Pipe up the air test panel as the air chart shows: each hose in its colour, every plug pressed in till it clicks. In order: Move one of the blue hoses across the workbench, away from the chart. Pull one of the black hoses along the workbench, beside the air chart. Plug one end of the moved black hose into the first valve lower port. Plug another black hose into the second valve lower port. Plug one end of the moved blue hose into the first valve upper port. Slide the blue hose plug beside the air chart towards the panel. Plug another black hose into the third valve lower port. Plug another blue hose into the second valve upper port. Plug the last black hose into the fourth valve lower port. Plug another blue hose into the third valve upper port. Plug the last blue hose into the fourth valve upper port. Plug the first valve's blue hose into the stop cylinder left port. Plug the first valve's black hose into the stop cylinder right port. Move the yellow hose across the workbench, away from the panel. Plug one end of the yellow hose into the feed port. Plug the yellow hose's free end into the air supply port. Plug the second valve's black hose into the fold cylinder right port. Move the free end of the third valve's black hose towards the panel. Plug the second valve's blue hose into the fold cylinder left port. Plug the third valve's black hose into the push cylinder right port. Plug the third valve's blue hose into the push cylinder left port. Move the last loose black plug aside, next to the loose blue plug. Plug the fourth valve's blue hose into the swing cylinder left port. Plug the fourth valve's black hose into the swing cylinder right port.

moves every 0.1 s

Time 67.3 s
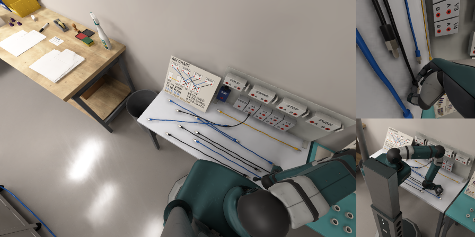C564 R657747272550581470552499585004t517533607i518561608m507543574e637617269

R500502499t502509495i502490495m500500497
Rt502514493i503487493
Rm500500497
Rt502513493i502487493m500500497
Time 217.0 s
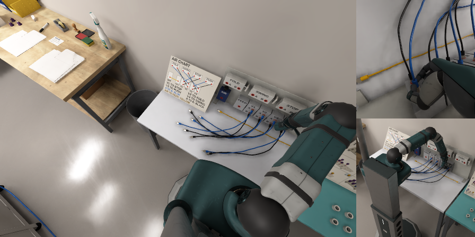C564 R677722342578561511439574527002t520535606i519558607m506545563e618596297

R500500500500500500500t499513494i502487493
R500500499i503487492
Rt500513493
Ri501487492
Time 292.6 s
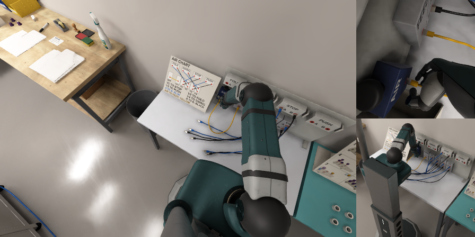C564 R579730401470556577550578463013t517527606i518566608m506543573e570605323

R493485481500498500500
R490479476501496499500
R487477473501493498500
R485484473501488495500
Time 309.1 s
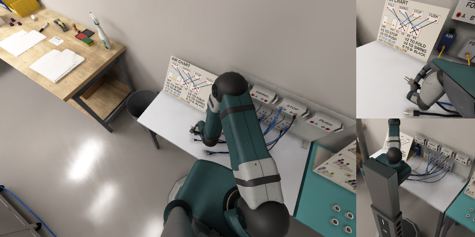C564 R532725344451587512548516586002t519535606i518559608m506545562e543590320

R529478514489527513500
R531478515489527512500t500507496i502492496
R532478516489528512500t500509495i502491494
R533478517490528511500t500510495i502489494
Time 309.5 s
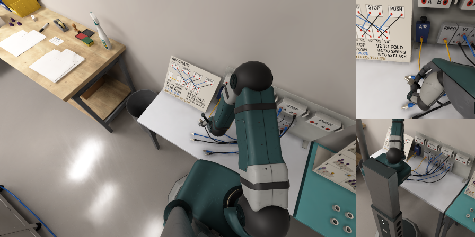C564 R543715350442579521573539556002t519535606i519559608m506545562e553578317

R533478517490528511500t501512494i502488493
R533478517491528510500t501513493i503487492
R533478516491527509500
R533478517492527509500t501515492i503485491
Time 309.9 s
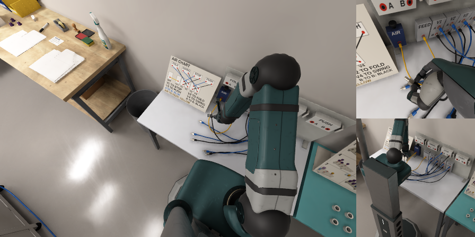C564 R557706358442574534581555518002t519535606i518559608m506545562e561568312

R534477518492528509500
R536475519491528508500
R539473520491528508500
R541473523492527507500
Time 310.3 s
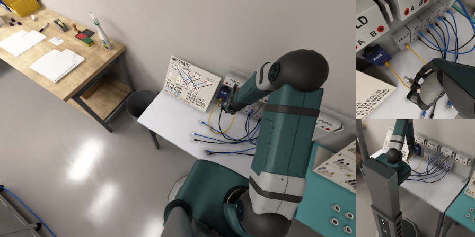C564 R572695367450572548573565478002t519535606i519559608m506545562e568561307

R541475525494524506500
R536483525495519504500
R528492526497512502500
R521500525499506501500
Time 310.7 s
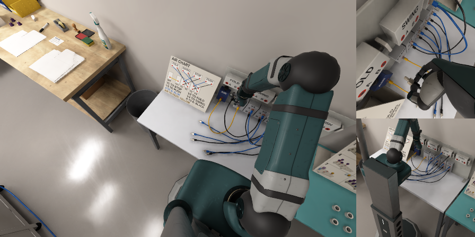C564 R586689378459573555562566458002t519535606i519559608m506545562e573561306

R518505524500503500500
R514506519500502500500t501512494i502486492
R509504514t500510495i501488493
R505502507i502489493
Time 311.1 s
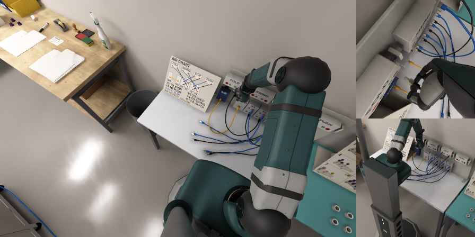C564 R591691385460573555561566456002t519535606i518558608m506545562e576568309

Rt500506497i502492496
hold
hold
hold
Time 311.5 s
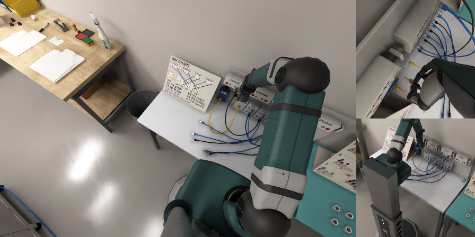C564 R591691385460573556561566456002t518535606i519558609m506545562e576568310

hold
R500500501
R502499503499499500500
R503499504498497500500
R504499504497496500500
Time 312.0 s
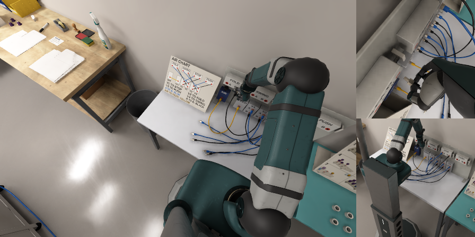C564 R592691386459574554562566456002t518535606i519558609m506545562e577569310

R504499504497496500500
R503499504497496500500
R503499505497496500500
R503500505
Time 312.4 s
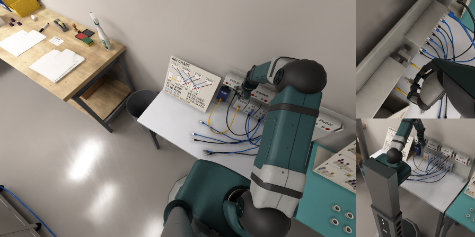C564 R593691388456576548564564457002t518535606i519558609m506545562e578571311

R503500504
R503500504
R503500504
R503500505
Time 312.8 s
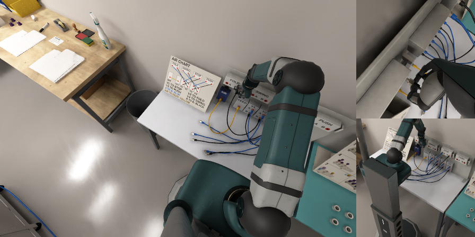C564 R594691390456576547564564457002t518534606i519558609m506545562e578573312

R503499505
R503500505t501508496i501491494
R504499505t502510496i501489493
R503499505t503511495i502488492
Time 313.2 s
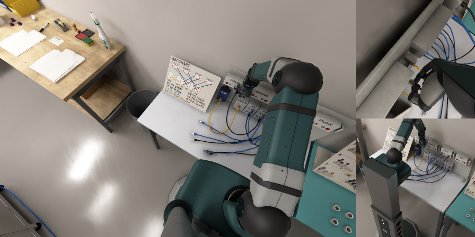C564 R595691391456576547564564457003t516534606i518558609m506545562e579574313

R499501499t503514494i503486491
Rt503514493
R499501498
hold
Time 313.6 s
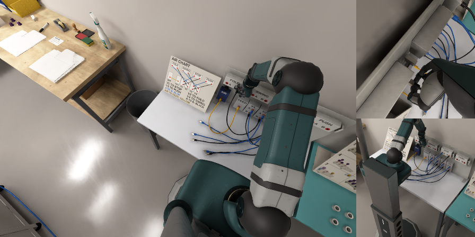C564 R595691391456576548564564458002t518534607i519558609m506545562e579574312

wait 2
R500500501t502515492i502485490
R501499502
R501499504
R502499505
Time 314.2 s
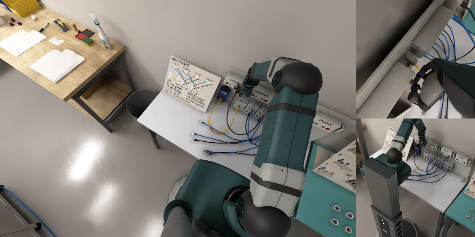C564 R595691392456576547564564457002t517534606i519558609m506545562e579574313

R503499506
R503499506
R503499507
R504499508
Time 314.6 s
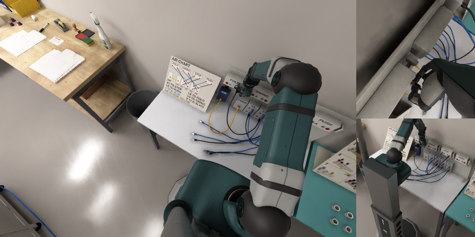C564 R596691393456576547564564457002t516535606i519558609m506545562e579575313

hold
hold
Rt505515493
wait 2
R503499507
R503498507
R504498508t506515493
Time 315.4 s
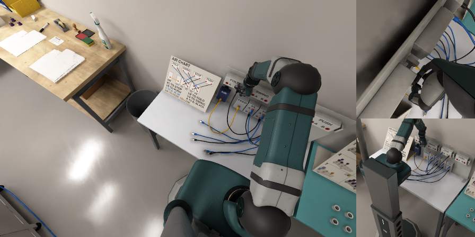C564 R596690393456576547564564457002t515535606i519558609m506545562e579575314

R504498508
hold
hold
hold
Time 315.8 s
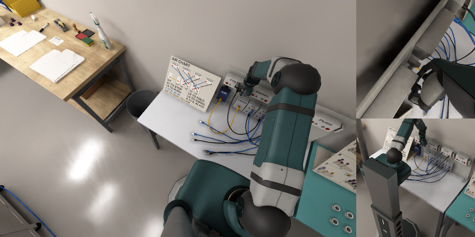C564 R596690394456576547564563457002t516535607i519558609m506545562e579576314

R502498506
R503498507
hold
R504499508
hold
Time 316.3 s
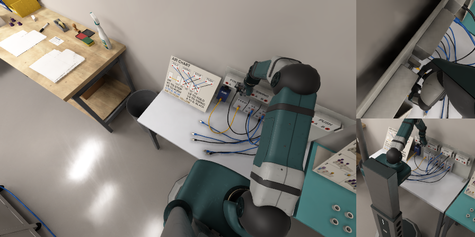C563 R597690394456576547564563457002t516535607i519558609m506545562e580576314

Rt503515491i502485490
hold
R503499507
hold
R501500503
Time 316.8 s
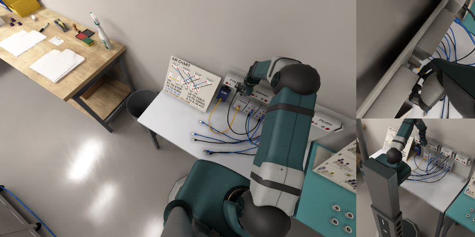C564 R597690394456576547564563457002t515535606i519558609m506545562e580576314

R499500500
R498501498
R497502496t503511494i501489493
Rt500504498i500496498
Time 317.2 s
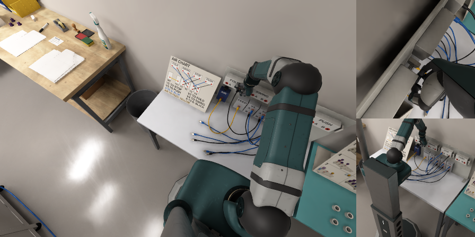C564 R596690393456576548564564458002t516534606i518558608m506545562e579575313

Rt499499500i501501500
Rt498497501i500503500
Rt498495501i500506500
Rt500493500i499509499m500499505
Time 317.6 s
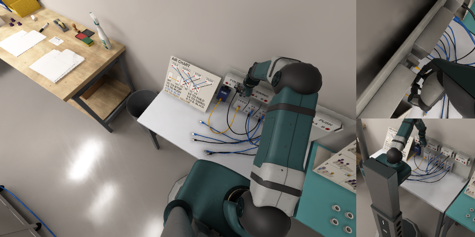C564 R595691392456576547564564457007t515531607i519561608m506545562e579575313

Rt501493501i499506500m500498507
Rt502498499m500499508
R500499499m500500506
R499498497t501502499m500500505
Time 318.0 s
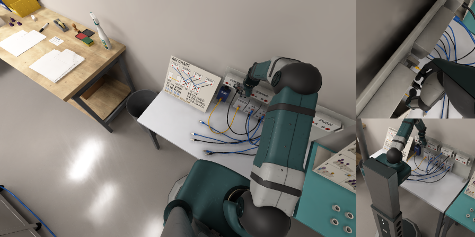C564 R595691392456576547564564457014t516526607i518567608m506543571e579575313

R497495494
R495489487i500500499
R493481481500499500500
R489476474501496499500
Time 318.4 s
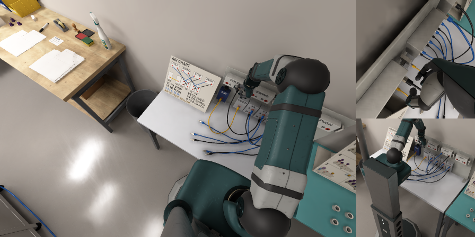C564 R593686387456576548565564458013t517527606i518567608m506543574e578568309

R485475471502491498500
R481484471503483497500
R478496472505477495500
R476506473506473493500
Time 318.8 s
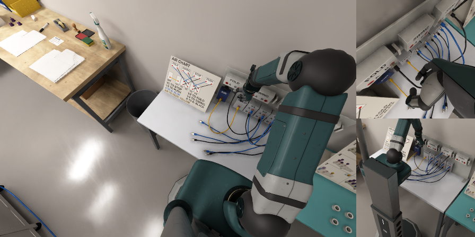C564 R587679377451576543573563473013t517527606i518567607m506543574e574556302

R475511473506471492500
R475518474506470491500
R475525474506470490500
R474533473507470490500
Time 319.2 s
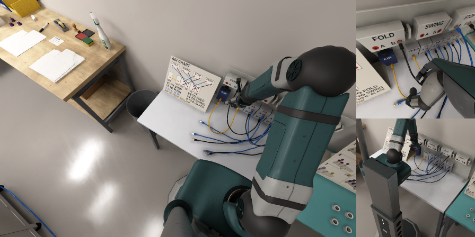C564 R575687363445580525584552517013t517527606i518567607m506543574e571554301

R473538473507470489500
R474538473507470488500
R475536474506471488500
R475535475506472488500
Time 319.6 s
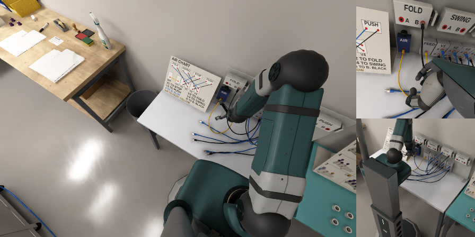C564 R565703351452587510574534557013t517527606i518567607m506543574e568562308

R475535475507472488500
R475535475507473488500
R475535475506473488500
R473537474506474488500
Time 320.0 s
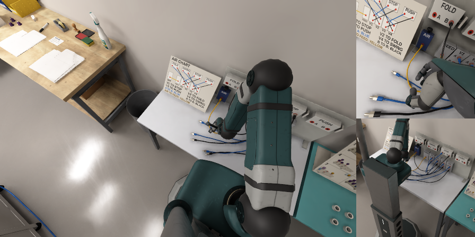C564 R556718340466594502550516585013t517527606i518567607m506543574e562577317

R472538473506475489500
R474536474506478490500
R477532477506480492500
R482523483504485494500
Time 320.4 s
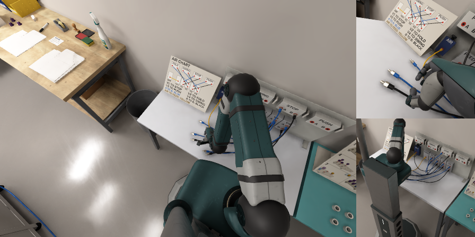C564 R546733330481598501520503598013t517527606i518567607m506543574e553596322

R488515488502491496500
R494507494501496499500
R497503498501499500500
hold
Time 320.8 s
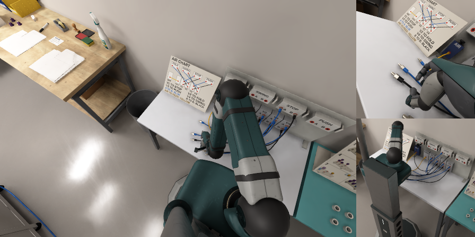C564 R543737327484599502511500599013t517527606i518567607m506543574e549602323

hold
hold
hold
R496503503500502503500
R491507506501504505500
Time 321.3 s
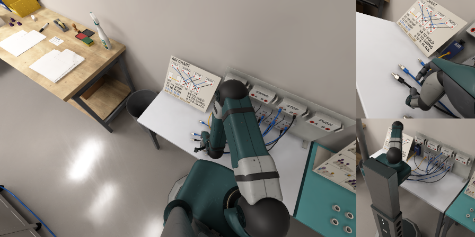C564 R542738327482598503513500599013t517527606i518567607m506543574e548602323

R487512509501506507500
R486516510501507508500
R490518506501504506500
R494516502t501504500i500495500
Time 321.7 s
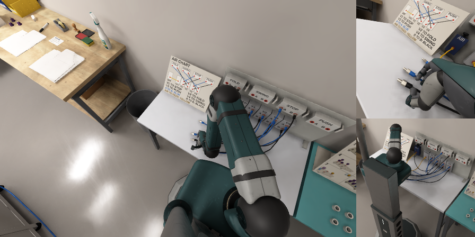C564 R537744331473596505520500598013t517527606i518567607m506543574e545609323

R494510501500499501500
R493504501500498500500
R495501498t500501500i500499500
R498501495500499500500t500499500i500501500
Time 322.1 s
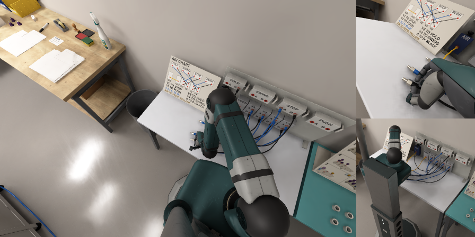C564 R534747331473596505518500598007t518531606i518562608m506543574e543612322

R499502496
R500503498i500501500
R500505500
R500506500
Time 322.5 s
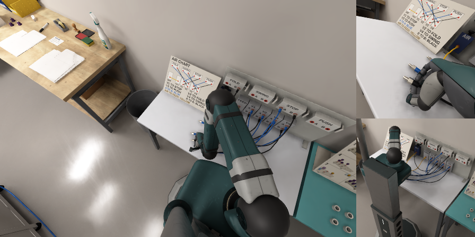C564 R534748330472596505518500598009t518530606i518564608m506543574e542614322

hold
Rt500505500i500495500
hold
hold
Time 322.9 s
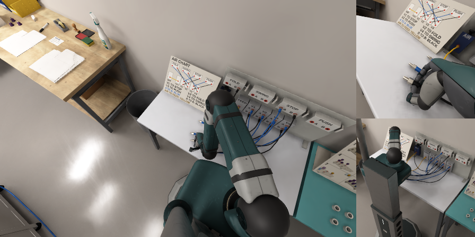C564 R534749330472596505518500598004t518533606i518561607m506543574e542614322

Rt500500499i500499499
Rt500506497i501493496m500500498
R500501499t501511495i502489494m500500497
Rt501512494i502488494m500500497
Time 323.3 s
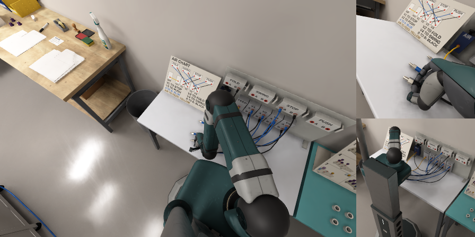C564 R534749330472596505518500598002t518534605i518559606m506543572e542614322

R500500500t501513494i502487494m500500497
Rt501509496i502492497m500500497
Rt500505498i501496499m500500497
R500499500i501495498m500500497
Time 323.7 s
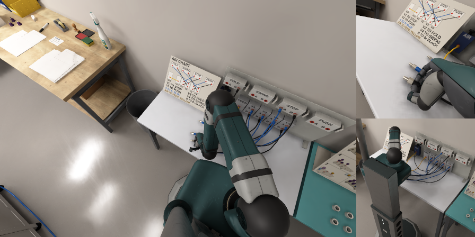C564 R534749330472596505518500598002t518534606i519559606m506543568e542614322

R500497500t500506497i500495498m500500497
R501493502i500495499m500500497
R502488505t501506497m500500497
R505479512500503501500m500501498
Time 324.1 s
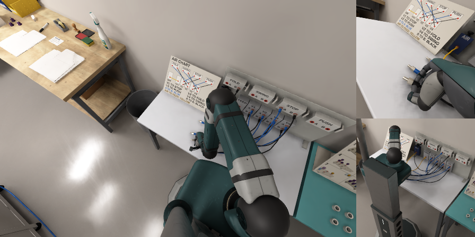C564 R534746331473596505518500598002t518534606i518559607m506543565e543611323

R508473521501505502500
R512478534501508503500
R515488543501510504500
R515502543501509504500
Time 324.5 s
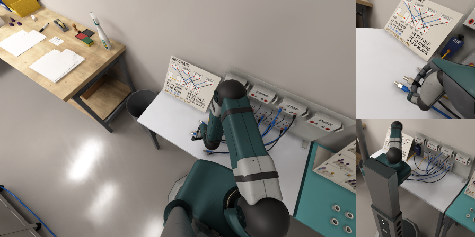C564 R538737344469595509529500596003t518534606i518559607m506544563e548601323

R513513535501507502500i501494497m500501499
R509521520501504501500t501508496i501493497
R505523508t501510495i502492496
R502519502500501500500t501511494i502491495
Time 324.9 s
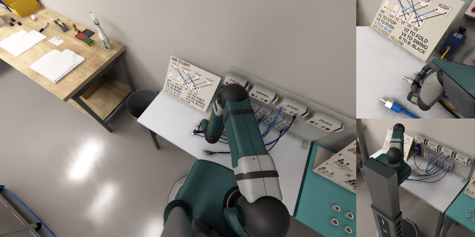C564 R542745354468594512535500594003t518534606i518558607m506545563e551609323

R501512500i501492496
R501506500t501508496i501493497
Rt501505497i501496499
hold
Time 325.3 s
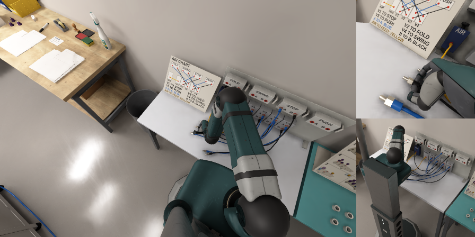C564 R542748354468594512536500593003t518534606i519558607m506545563e552612324

Ri500496498
hold
Rt500504498i500497499
Rt500501500i501499500
